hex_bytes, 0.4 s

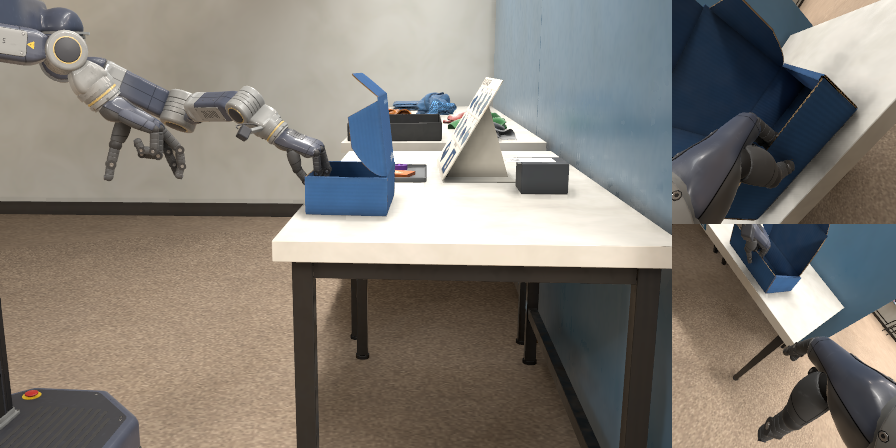R -342 182 1290, 0 100 0, 95 0 32, 96, tips 15 -13 123, 24 106 124, 6 106 126, -10 40 66, -21 39 60. L -50 266 1632, 25 96 13, -92 20 33, 0, tips 14 -39 124, 21 -51 126, 4 -51 124, -13 -47 122, -29 -49 109. Base. Camera 1090, 0 21 98, 100 1 0

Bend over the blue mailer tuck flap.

800800800800800800000800800800800800800800800800800800800800800800800800800800800800F5F81498D8AD82669F89E7FD7AF8137E476F8387F37DB804800800800
